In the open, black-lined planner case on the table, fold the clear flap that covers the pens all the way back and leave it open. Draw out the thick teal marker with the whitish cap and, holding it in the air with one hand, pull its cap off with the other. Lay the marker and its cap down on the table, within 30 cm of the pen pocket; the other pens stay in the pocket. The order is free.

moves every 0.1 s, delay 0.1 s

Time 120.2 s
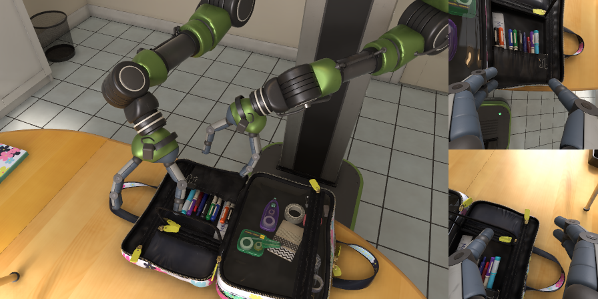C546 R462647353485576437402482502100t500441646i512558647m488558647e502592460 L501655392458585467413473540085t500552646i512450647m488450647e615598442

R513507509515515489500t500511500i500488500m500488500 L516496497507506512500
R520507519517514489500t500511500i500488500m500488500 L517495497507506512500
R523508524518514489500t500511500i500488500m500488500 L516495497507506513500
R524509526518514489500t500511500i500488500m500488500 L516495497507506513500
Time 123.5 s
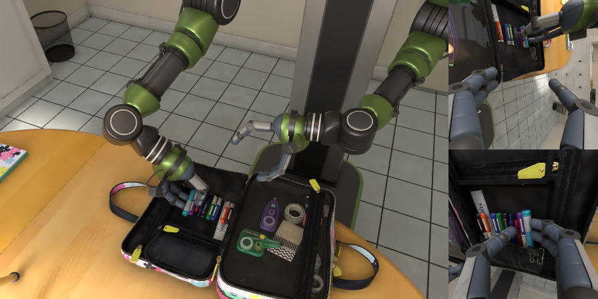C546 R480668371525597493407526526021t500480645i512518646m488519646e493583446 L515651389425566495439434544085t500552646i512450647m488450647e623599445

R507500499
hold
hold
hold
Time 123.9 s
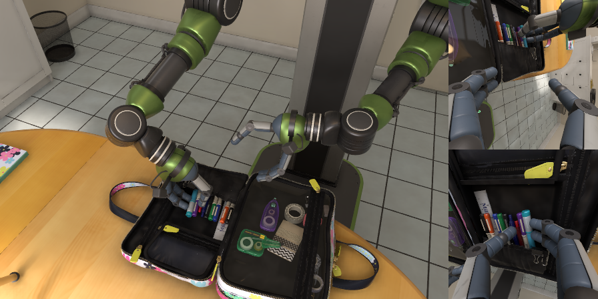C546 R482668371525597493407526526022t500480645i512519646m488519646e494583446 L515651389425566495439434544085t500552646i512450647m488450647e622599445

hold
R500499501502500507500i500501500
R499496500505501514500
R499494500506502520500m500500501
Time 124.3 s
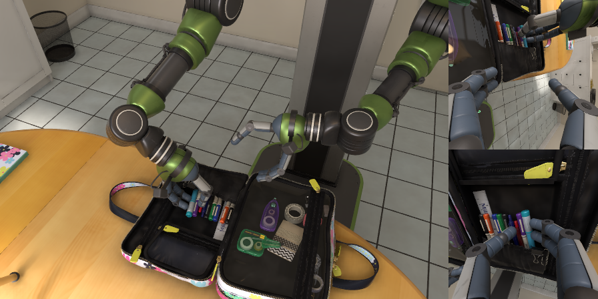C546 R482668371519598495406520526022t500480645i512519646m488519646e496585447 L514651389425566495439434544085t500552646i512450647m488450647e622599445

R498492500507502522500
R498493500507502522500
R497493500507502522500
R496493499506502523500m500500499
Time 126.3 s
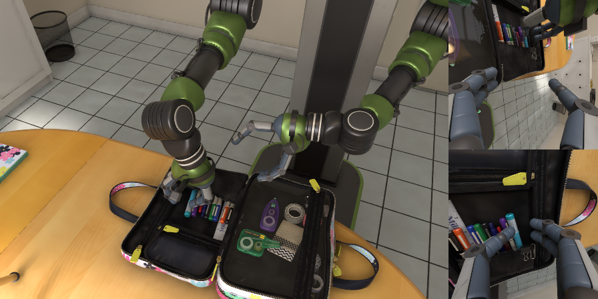C546 R477666371475596508408474530024t500478645i512519646m488519646e506589450 L515651389425566495439434544085t500552646i512450647m488450647e622599445

R501498500501500501500
R499499501t500503500
R498500502t500502501
R497502502 L501499501
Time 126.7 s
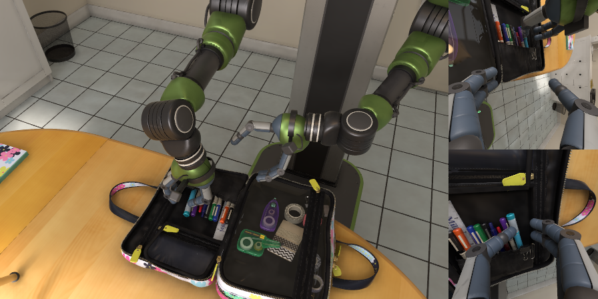C546 R477666371474596508409473530021t500482645i512519646m488519646e506589450 L514651389425566495439434544085t500552646i512450647m488450647e622599445

R498504502
R498505502t500499501
Rt500498501
Rt500497501
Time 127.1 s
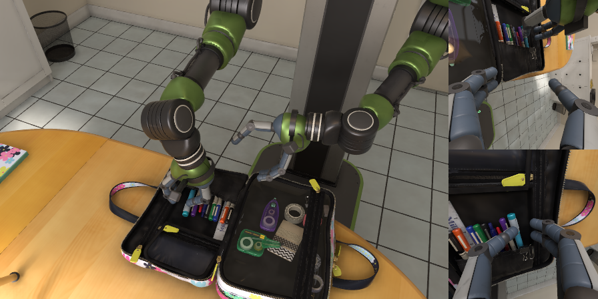C546 R477666371474596508408473530019t500483645i512519646m488519646e506589450 L515651389425566495439434544085t500552646i512450647m488450647e622599445

R498505502t500496501
hold
Rt500495501
hold
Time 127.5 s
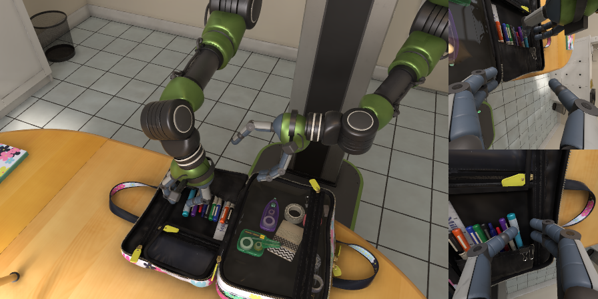C546 R476666371474596508408473530020t500482645i512519646m488519646e506589450 L515651389425566495439434544085t500552646i512450647m488450647e622599445

R498503502
R498501503t500495502
R497500503t500494502
R496500503t500495502
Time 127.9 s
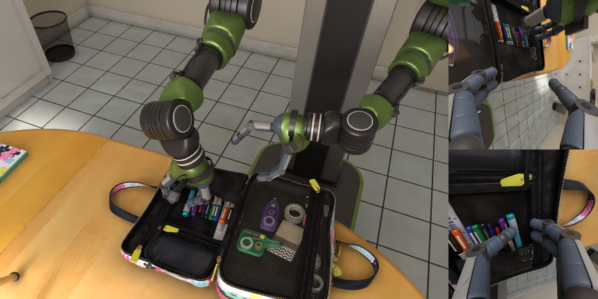C546 R476666371474596508408473530022t500480645i512519646m488519646e506589450 L515651389425566495439434544085t500552646i512450647m488450647e622599445

R495500503
R495500504
R495501504
Rt500499501
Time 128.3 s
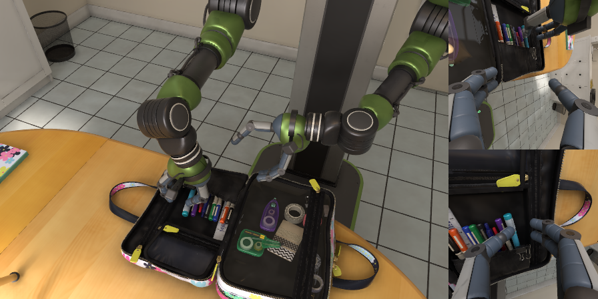C546 R475665372474596508408473530025t500477646i512519646m488519646e506589450 L515651389425566495439434544085t500552646i512450647m488450647e622599445

Rt500500501
R500502502
hold
Rt500499500
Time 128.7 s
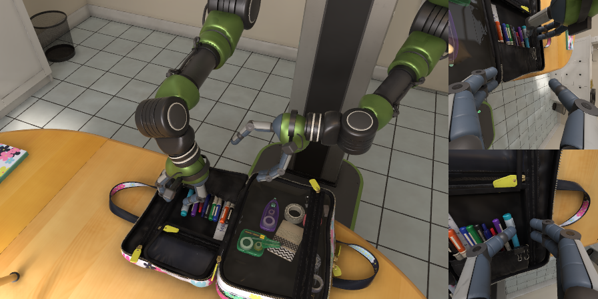C546 R474665372474596508409473530023t500479646i512519646m488519646e505589450 L515651389425566495439434544085t500552646i512450647m488450647e622599445

R500502502
R498502503
R496502504
R494502504
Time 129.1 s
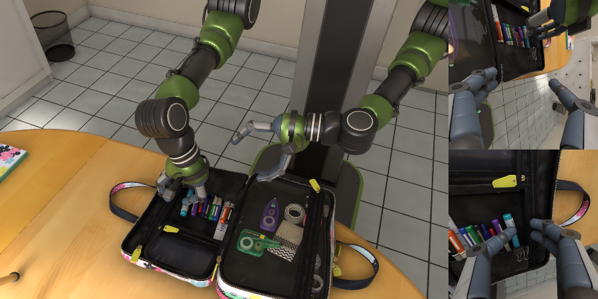C546 R474665372474596508409473530022t500480645i512519646m488519646e505589450 L515651389425566495439434544085t500552646i512450647m488450647e622599445

R494501504
R497497503t500497501
R500494501500500499500t500501500i500498500m500498500
R505494499497498493500t500505498i500497499
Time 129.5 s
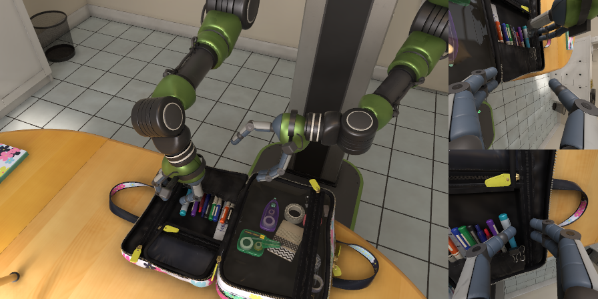C546 R472665373474596509409473530023t500479646i512519646m488519646e505589451 L514651389425566495439434544085t500552646i512450647m488450647e622599445

R509498497495496486500t500511496i500493498m500494498
R511503496494495480500t500502500i500498500m500498500
R510505496494495479500t500503499i500497499m500497499
R507504498495496484500t500497502i500501501m500500501
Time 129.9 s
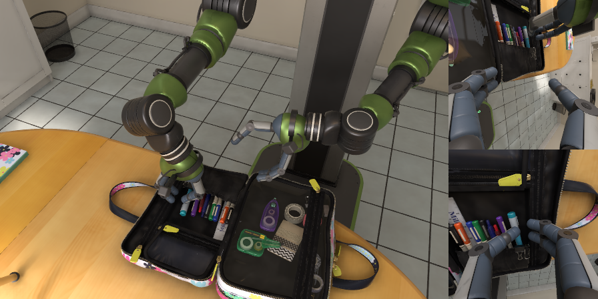C546 R475665372489599503404489527013t500486644i512515645m488515646e503588450 L515651389425566495439434544085t500552646i512450647m488450647e622599445

R504502499t500503499i500498499m500498499
Rt500498501i500501501m500501501
Rt500498501
hold
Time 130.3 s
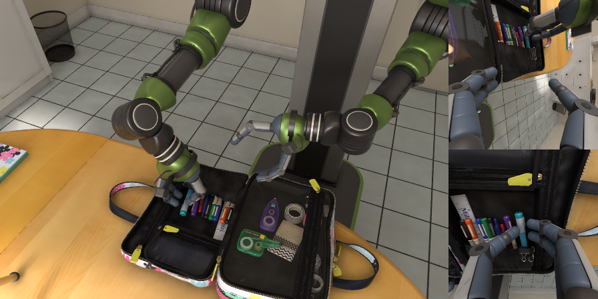C546 R476667371500600500403500524013t500485644i512515646m488515646e499586448 L514651389425566495439434544085t500552646i512450647m488450647e622599445

hold
hold
R501500500501500505500
R503502501503500509500
R504503501504500513500
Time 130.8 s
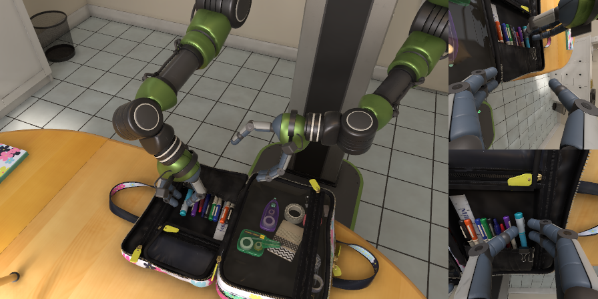C546 R476667371496600501403496524015t500484645i512516646m488516646e500587449 L514651389425566495439434544085t500552646i512450647m488450647e622599445

R504503501504500513500
R503503501502500510500
R502503501
R503503500
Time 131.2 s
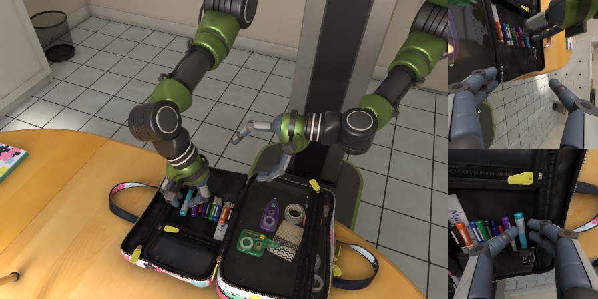C546 R477668371485599504404484524015t500484645i512516646m488516646e503588449 L515651389425566495439434544085t500552646i512450647m488450647e622599445

R504502500
R505501500t500497501
R505501500t500495501
R502502501499500495500t500494502
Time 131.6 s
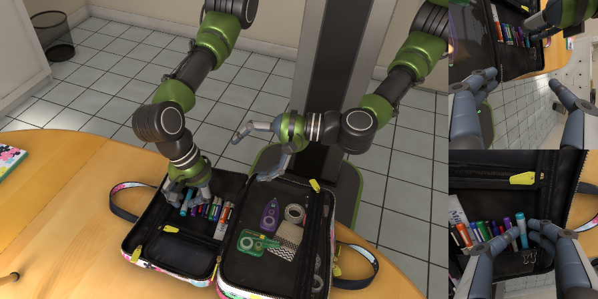C546 R478668371484599504404483524012t500487644i512516646m488516646e504588449 L514651389425566495439434544085t500552646i512450647m488450647e622599445

R498504502497500489500
R495506503497500486500t500493503
R496508504497500487500t500492503
R498507503498500491500t500498502i500497500m500496500
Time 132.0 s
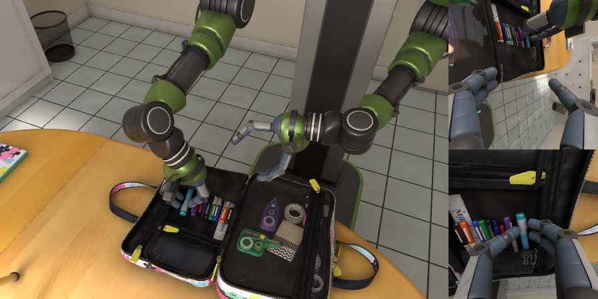C546 R477669371494600501403494524012t500487644i512516646m488516646e502587448 L515651389425566495439434544085t500552646i512450647m488450647e622599445

Rt500496501i500496500m500495500
Rt500499500i500496500m500495500
Ri500495500m500501500
Ri500495500
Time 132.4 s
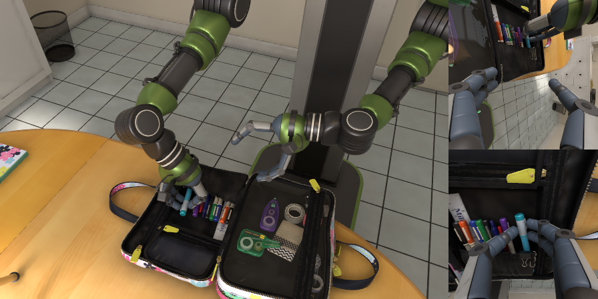C546 R477670371500600500403500524012t500484645i512513647m488513647e499586447 L514651389425566495439434544085t500552646i512450647m488450647e622599445

Rt500502499i500499499m500498499
Rt500506498i500497498m500494498
Rt500509496i500495497m500492497
Rt500509497i500494498
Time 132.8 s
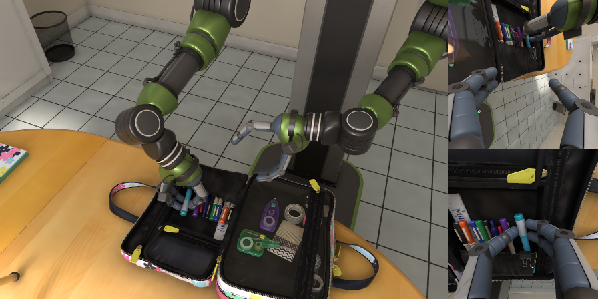C546 R477670371500600500403500524010t500485644i512511646m488512646e499586447 L514651389425566495439434544085t500552646i512450647m488450647e622599445

Rm500493498
hold
hold
R499499498499502500500
R498497494497504500500
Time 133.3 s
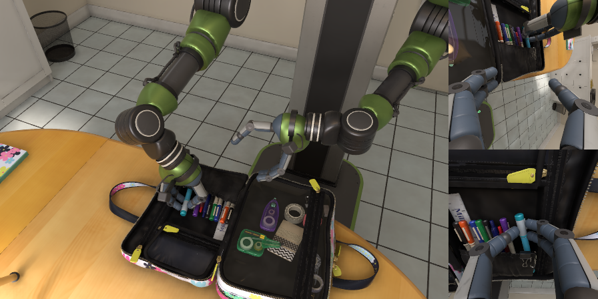C546 R477670371500600500403500524009t500486644i512511646m488512646e499586447 L515651389425566495439434544085t500552646i512450647m488450647e622599445

R497496491496505501500
R497495489496505501500
R497494489496505501500
R497494489496506501500
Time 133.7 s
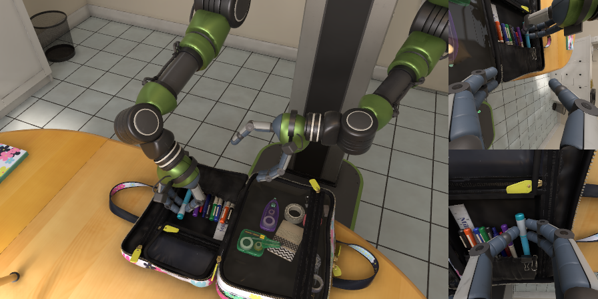C546 R476669368499600497404500529009t500486644i512511646m488512646e499586447 L514651389425566495439434544085t500552646i512450647m488450647e622599445

R497493491494505501500
R498492492493505502500
R497492492492504502500
R497493492494503502500
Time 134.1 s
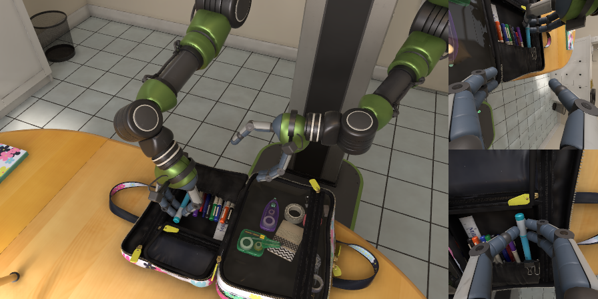C546 R475667365497599490406501535009t500486644i512511646m488512646e499586449 L514651389425566495439434544085t500552646i512450647m488450647e622599445

R498497492497502501500
R498499493500501500500t500505498i500495498m500494498
R499500495t500502499i500498499m500498499
R500500498501500499500t500499500i500501500m500501500
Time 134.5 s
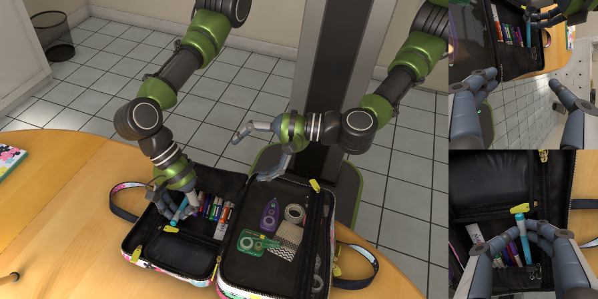C546 R474666362496599487407501537009t500486644i512511646m488512646e500587449 L514651389425566495439434544085t500552646i512450647m488450647e622599445

Rt500498500i500502500m500502500
Rt500498500i500502500m500502500
hold
Ri500503500m500503500
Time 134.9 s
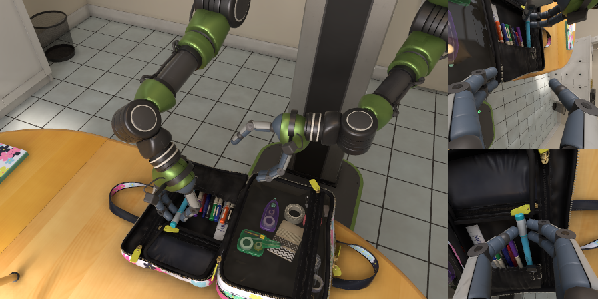C546 R474666362497599488407502537014t500483645i512514646m488515647e499586447 L514651389425566495439434544085t500552646i512450647m488450647e622599445

hold
Rt500500501
Rt500499501i500502500
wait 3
R501502499501495501500
R502504498501491502500t500504500i500497500m500496500
